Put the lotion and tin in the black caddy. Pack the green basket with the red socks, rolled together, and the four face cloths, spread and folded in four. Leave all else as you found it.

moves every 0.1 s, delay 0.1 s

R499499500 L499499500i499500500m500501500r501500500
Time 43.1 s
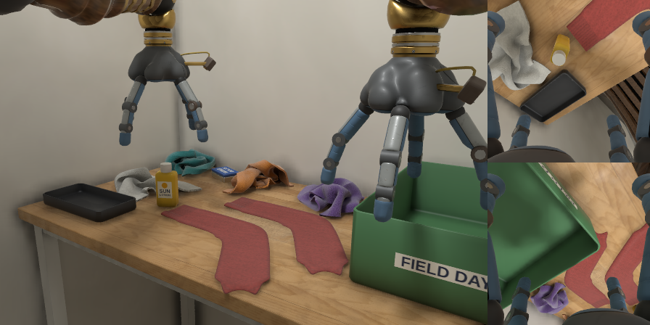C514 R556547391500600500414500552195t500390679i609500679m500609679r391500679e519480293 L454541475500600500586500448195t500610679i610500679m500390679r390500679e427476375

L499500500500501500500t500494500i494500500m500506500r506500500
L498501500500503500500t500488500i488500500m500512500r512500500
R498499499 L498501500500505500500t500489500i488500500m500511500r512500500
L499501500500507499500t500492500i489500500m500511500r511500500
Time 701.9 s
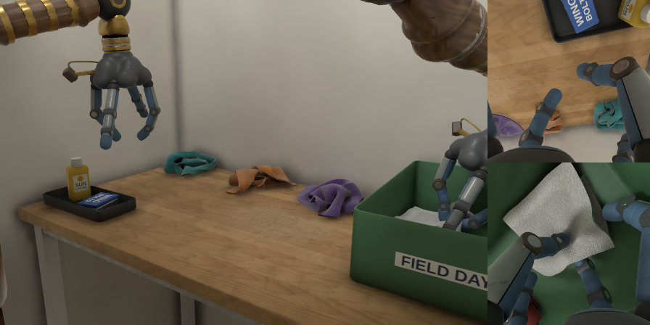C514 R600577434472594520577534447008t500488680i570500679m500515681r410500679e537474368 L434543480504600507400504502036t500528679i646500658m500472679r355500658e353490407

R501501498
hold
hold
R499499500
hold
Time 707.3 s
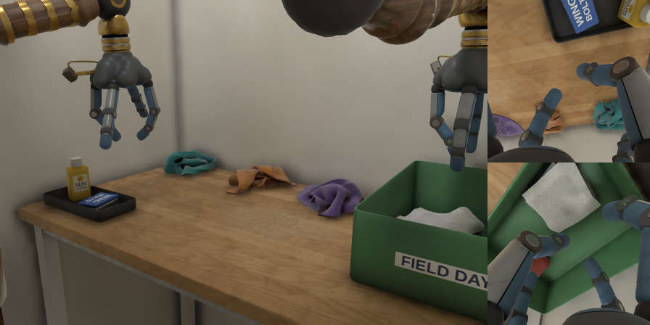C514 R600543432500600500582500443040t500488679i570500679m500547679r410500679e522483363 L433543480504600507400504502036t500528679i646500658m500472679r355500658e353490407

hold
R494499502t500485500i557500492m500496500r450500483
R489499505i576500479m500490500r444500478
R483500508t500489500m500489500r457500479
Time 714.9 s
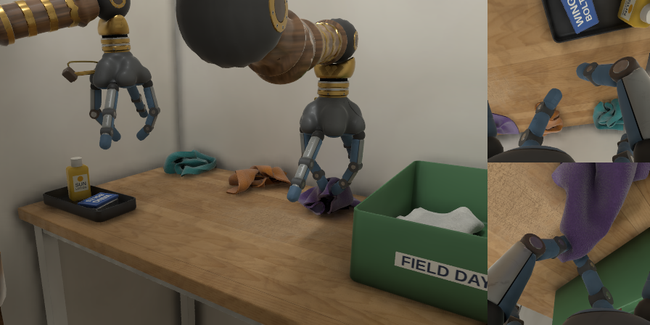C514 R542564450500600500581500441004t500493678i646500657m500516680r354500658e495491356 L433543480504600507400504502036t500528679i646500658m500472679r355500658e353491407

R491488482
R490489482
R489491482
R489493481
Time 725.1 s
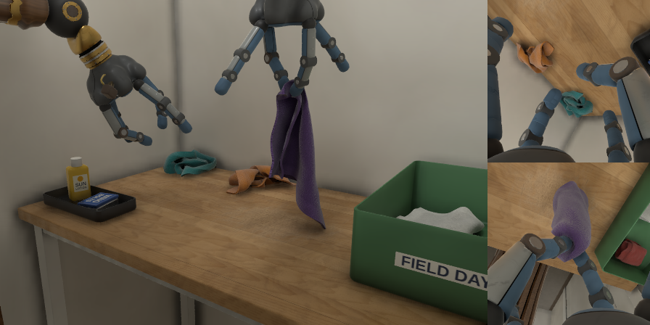C514 R520515446506599510555505416004t500493678i646500657m501516680r354500658e481469343 L449541474549582530459552425036t500528679i601500683m500472679r400500683e339460387

R498499503501506500500 L508506489496491487500r501500500
R497499503501506501500 L508506489496491487500r501500500
R497499502500506501500 L509506488497491487500r501500500
R498499502500506501500 L508506488497490487500r501500500
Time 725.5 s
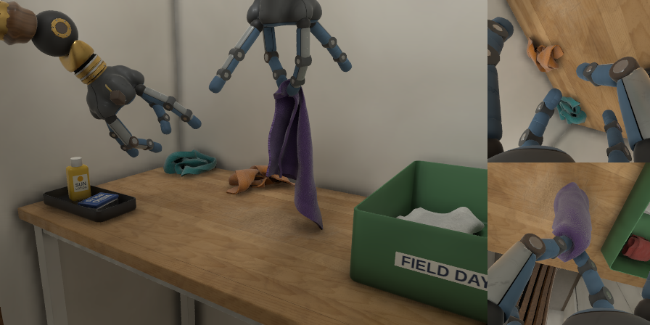C514 R519514447507599510546506412004t500493678i646500657m501516680r354500658e482468344 L454544470560573533481553417036t500528679i601500683m500472679r402500683e337459382

R497499502501506501500 L508506489496490487500r502500500
R497498502501506501500 L509507489496491487500
R497499502500506501500 L509506489497491487500r502500500
R498499502500506501500 L509506489497491487500r502500500
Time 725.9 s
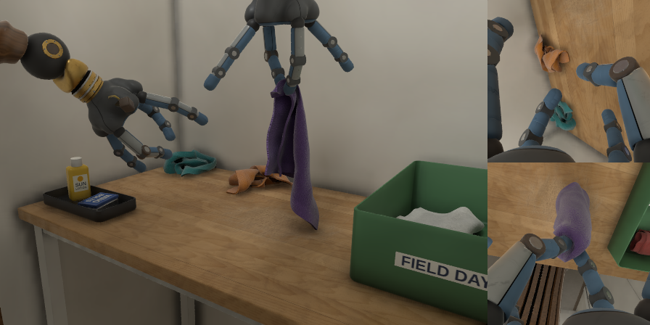C514 R518514449506599510537507408004t500493678i646500657m502516680r354500658e483468345 L458547466568563539505549413036t500528679i601500683m500472679r404500683e338459378

R498499503501506500500 L509506489497491487500r502500500
R497498503501506500500 L509506488496491488500r502500500
R497498502500506501500 L508506488496491488500r502500500
R498499502500506501500 L509506488496491487500r502500500
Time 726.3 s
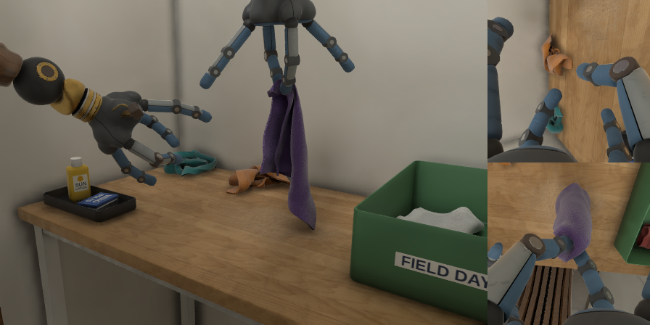C514 R517514450506599510528508404004t500493678i646500657m502516680r354500658e484468346 L462549461572552546526541413036t500528679i601500683m500472679r407500683e339459376

R498499502500506501500 L512506488496491487500r502500500
R497499502501506501500 L515505488496492488500r502500500
R497499502501507501500 L520503486496493489500r502500500
R497499502500507501500 L526500485495494489500r502500500
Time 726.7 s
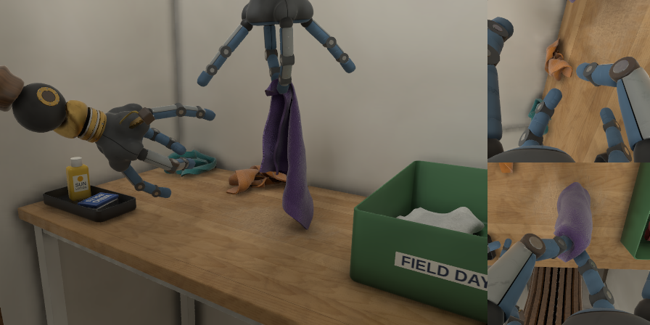C514 R516514452506599510519508402004t500493678i646500657m502516680r354500658e485468347 L468551457575540553545528415036t500528679i601500683m500472679r409500683e342460379

R498499502500506501500 L529499484494495489500r502500500
R498499502500506501500 L532498484494496490500r502500500
R497498502500506501500 L531498484494497490500r502500500
R497498502501505500500 L528498486494497491500r502500500
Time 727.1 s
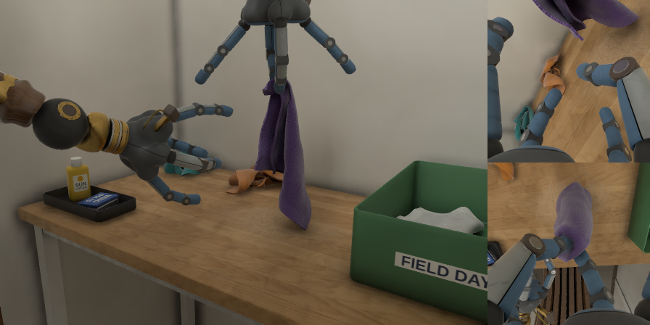C514 R515513453505599509510508401004t500493678i646500657m502516680r354500658e486468349 L480551451576533555554514417036t500528679i601500683m500472679r411500683e350463381

R498499502501504500500 L523498488496498493500r502500500
R498499501500503500500 L517498491497498494500r502500500
R498499500500502500500 L510499493498499496500
R499499499 L504499497r502500500
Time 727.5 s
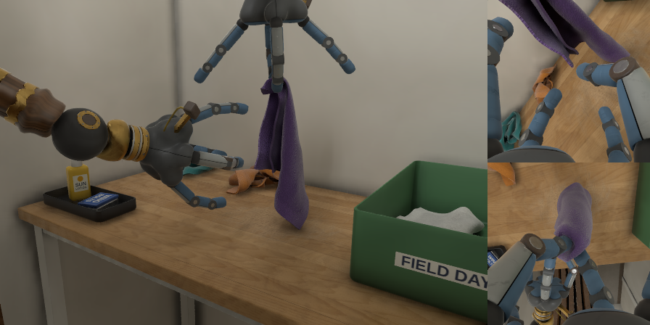C514 R514513454506599509503509400004t500493678i646500657m502516680r354500658e486468350 L492550446578527556559500419036t500528679i601500683m500472679r413500683e358466385

hold
hold
Lr501500500
Lr501500500
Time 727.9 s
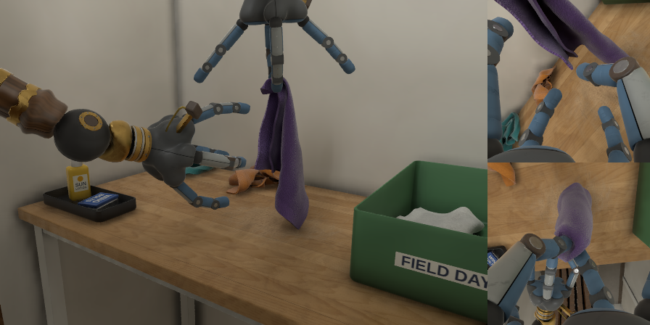C514 R514513454505599509502509400004t500493678i646500657m502516680r354500658e486468350 L492550445578527556558500419036t500528679i601500683m500472679r415500683e359466385

hold
Lr501500500
hold
Lr501500500
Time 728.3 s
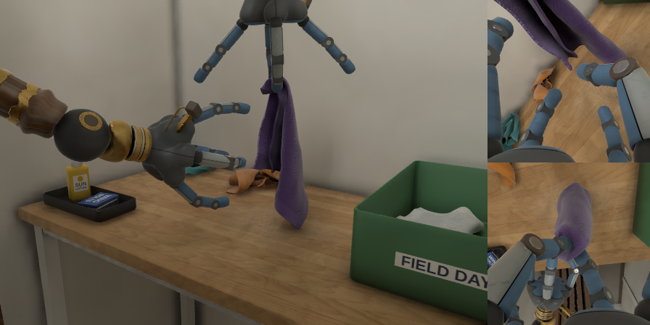C514 R514513454505599509502509400004t500493678i646500657m502516680r354500658e486468350 L492550445578527556558500419036t500528679i601500683m500472679r415500683e358466385

Lr501500500
hold
Lr501500500
hold
Lr501500500
hold
L501500501
L503500503r501500500
L506501506
L508502509
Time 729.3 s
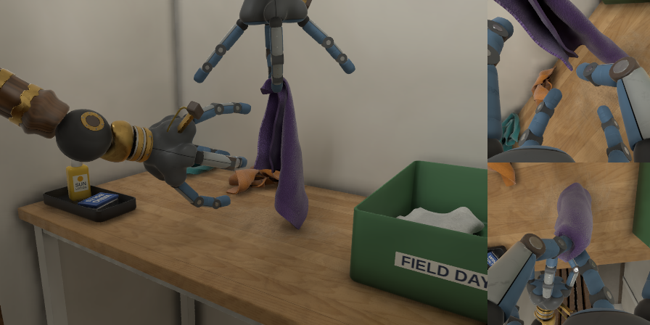C514 R514513454505599509502509400004t500493678i646500657m502516680r354500658e486468350 L493550446578527556558500419036t500528679i601500683m500472679r417500683e359466386

L509502511
L510502512r501500500
L510502512
R499499499 L510502512
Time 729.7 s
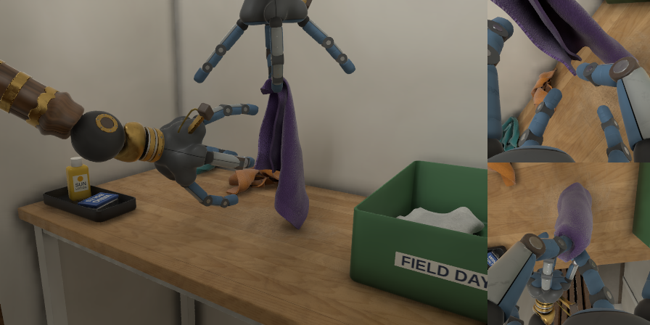C514 R514513454505599509502509400004t500493678i646500657m502516680r354500658e486468350 L497552451578527556558500419036t500528679i601500683m500472679r417500683e364467389

L510502512
L510501513
L509501512
L508501511
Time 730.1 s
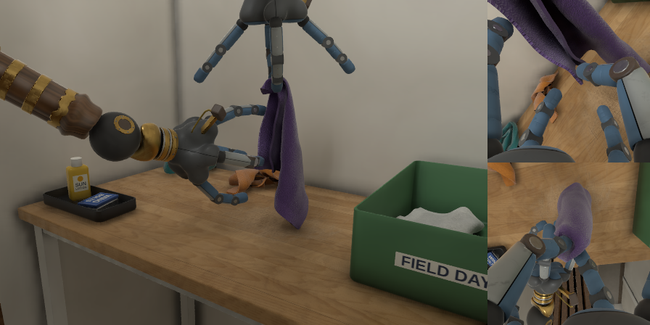C514 R514513454505599509502509400004t500493678i646500657m502516680r354500658e486468350 L502553457578527556558500419036t500528679i601500683m500472679r418500683e370468393

L506501508
L505500505
L502499503
hold
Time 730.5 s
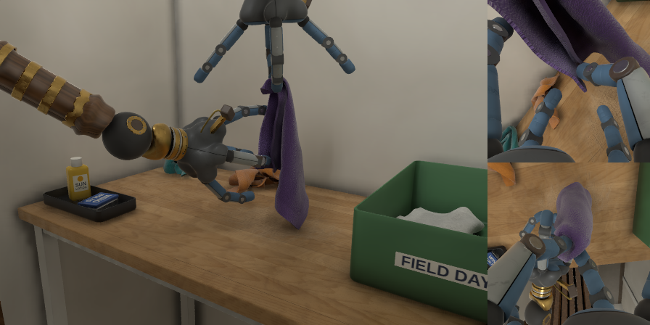C514 R514513454505599509502509400004t500493678i646500657m502516680r354500658e486468350 L505553461578527556558500419036t500528679i601500683m500472679r418500683e374468395

hold
hold
hold
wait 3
L502500501i498500500r502500499
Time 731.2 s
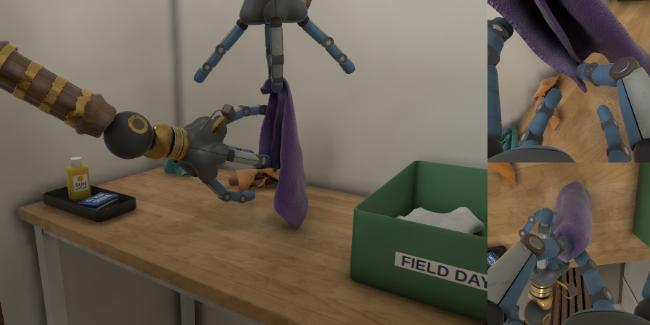C514 R514513454505599509502509400004t500493678i646500657m502516680r354500658e486468350 L505553462578527556558500419036t500528679i601500683m500472679r418500683e374468395

L505501502
Li498500500r502500499
L501500500i498500500r503500499
Li497500500r503500499
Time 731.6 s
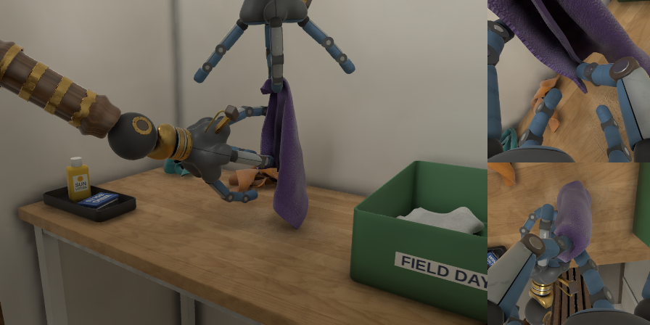C514 R514513454505599509502509400004t500493678i646500657m502516680r354500658e486468350 L507554463578527556558500419036t500528679i599500683m500472679r421500682e375469396

L499499500r503500499
Lt500495500i497500500m500504500r504500499
Lt500493500i497500500r504500499
Lt500493500i497500500m500504500r504500499
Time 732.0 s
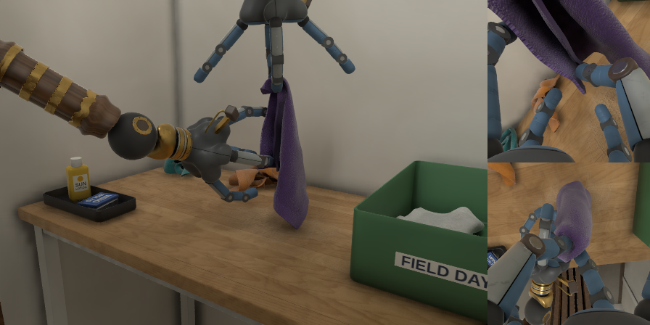C514 R514513454505599509502509400004t500493678i646500657m502516680r354500658e486468349 L507554463578527556558500419032t500525679i595500683m500474679r425500680e376469396

Lt500493499i497500500m500504500r504500499
Lt500493499i497500500m500504500
Lt500493499i497500500m500504500
Lt500493499i497500500m500504500
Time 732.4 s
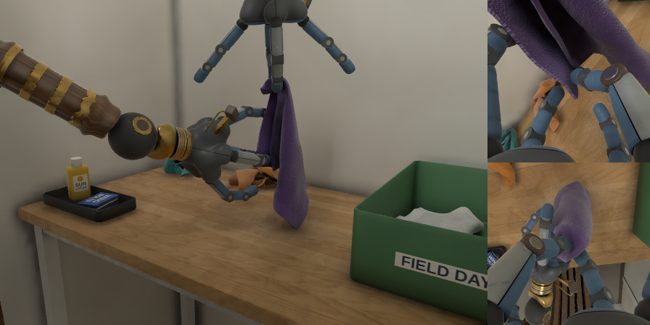C514 R514513454505599509502509400004t500493678i646500657m502516680r354500658e486468350 L507554463578527556558500419018t500516678i591500683m500478679r429500679e376469396

Lt500493499i497500500m500504500
Lt500493498i497500500m500504500
Lt500493497i497500500m500504500
Li497500500m500504499
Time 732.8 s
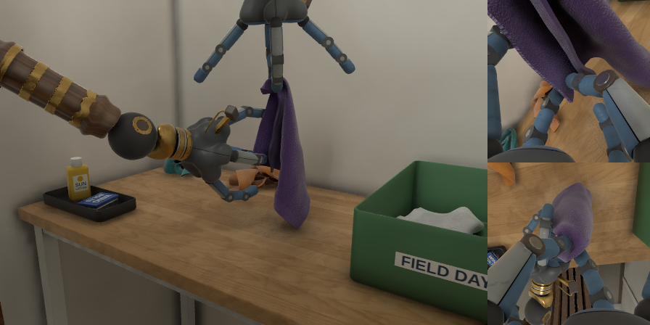C514 R514513454505599509502509400004t500493678i646500657m502516680r354500658e486468350 L507554463578527556558500419006t500508677i588500683m500482679r430500679e376469396

Li497500500m500505498
Li497500500m500506498
hold
Lt500498499i498500499m500506498
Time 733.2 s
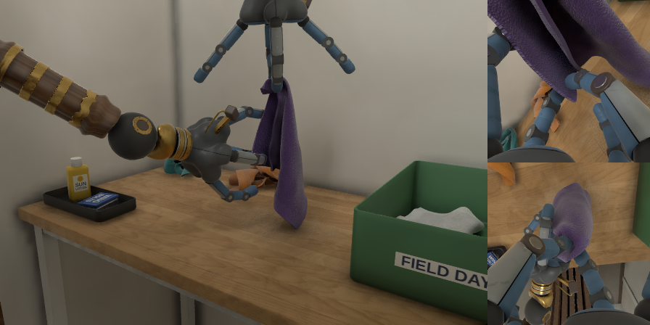C514 R514513454505599509502509400004t500493678i646500657m502516680r354500658e486468350 L507554463578527556558500419002t500507677i584500683m500485679r430500679e376469396

Li498500499m500507497
Li498500499
Li497500500m500507496
Li496500500
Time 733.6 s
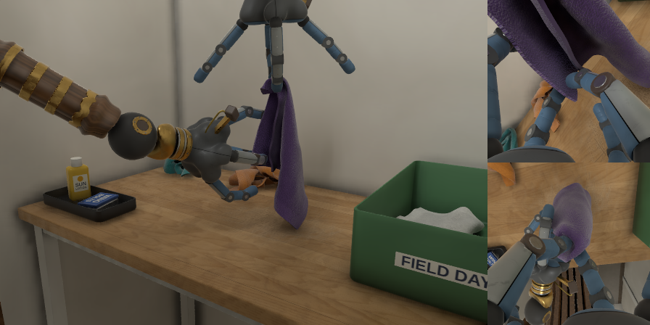C514 R514513454505599509502509400004t500493678i646500657m502516680r354500658e486468350 L507554463578527556558500419002t500508677i581500682m500486679r430500679e376469396

hold
Li497500499
Lm500507497
Li498500499
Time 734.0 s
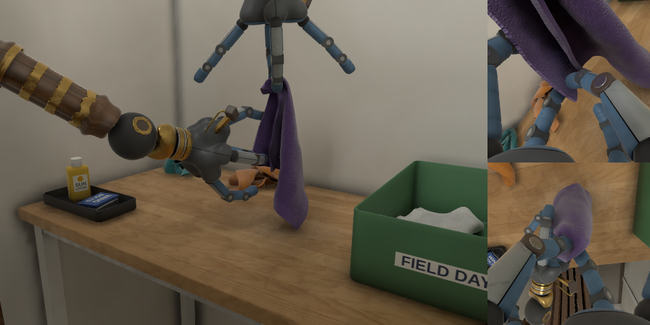C514 R514513454505599509502509400004t500493678i646500657m502516680r354500658e486468350 L507554463578527556558500419002t500508677i577500681m500486679r430500679e376469396

Li497500499
Lt500498498i497500499m500508496
Li497500499
Lt500497498i497500499
Lt500495497i497500499m500508496
Ri501500498r497500497
Ri492500506r505500504
Rr508500507
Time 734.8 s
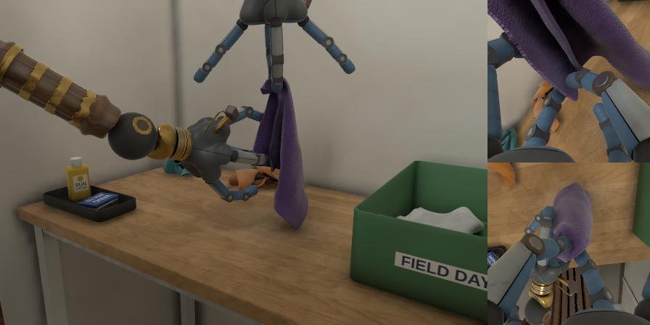C514 R514513454505599509502509400004t500493678i646500657m502516680r353500657e486468350 L507554463578527556558500419002t500508677i570500679m500487679r430500679e376469396

Ri492500506
Ri492500506r508500506 Lt500495497
Ri492500506r508500506 Lt500494497
Ri492500505r508500506
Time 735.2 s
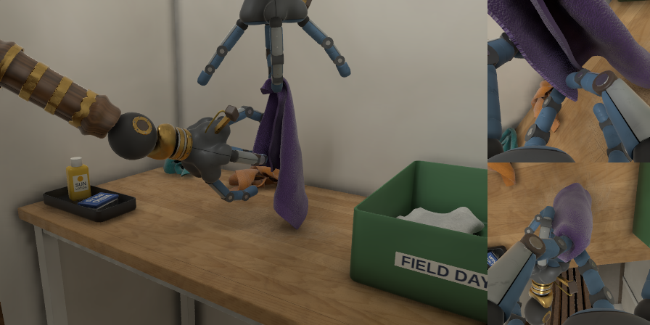C514 R514513454505599509502509400004t500493678i636500664m502516680r362500664e486468350 L507554463578527556558500419002t500508677i570500679m500486679r430500679e376469396

Ri492500505r508500505
Ri491500505r508500505
Ri491500505r509500505
Ri491500505r509500505
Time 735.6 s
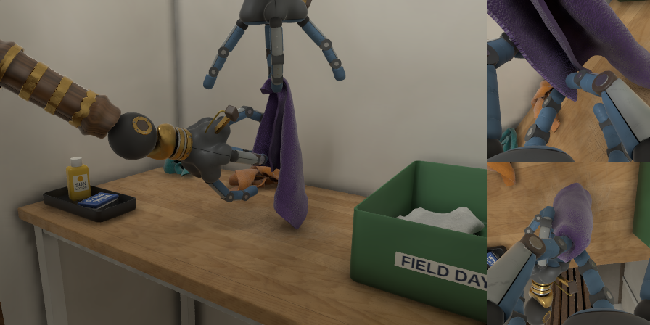C514 R514513454505599509502509400004t500493678i626500671m502516680r372500671e486468350 L507554463578527556558500419002t500508677i570500679m500486680r430500679e376469396

Ri491500504r509500505
Ri491500504r509500504
Ri491500504r507500503
R499499498500497500500i491500503r506500502 L499500499
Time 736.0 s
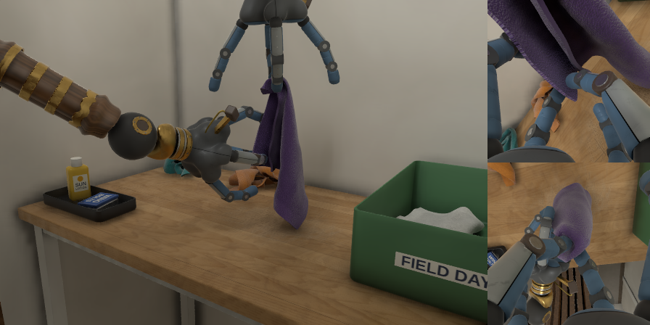C514 R514513454505599509502509400004t500493678i615500676m502516680r383500677e486468350 L507554463578527556558500419002t500508677i570500679m500486680r430500679e376469396

R499500498500493500500i491500503r505500502 L499500498
R499500497499490499500i491500503r505500502 L499500498
R499500497499487498500i492500502r505500502 L498501497
R498500496499485498500 L498501497
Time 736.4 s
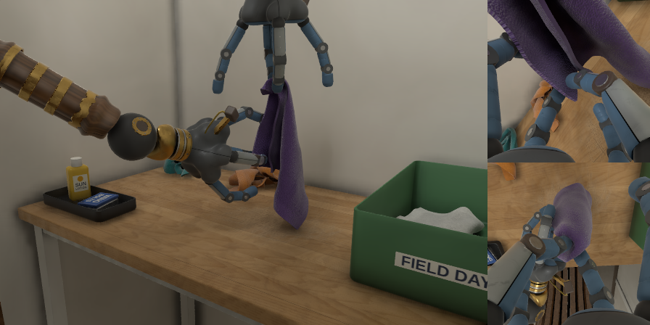C514 R514513454505599509512508401004t500493678i604500680m502516680r390500680e486468349 L506554462578527556558500419002t500508677i570500679m500486680r430500679e376469396

R498500496499483499500i496500501 L498501497
R498500496499483499500i496500501 L498502497
R499501496499483498500r501500500 L498502497499501501500
R499501496499483498500i497500500 L499501497
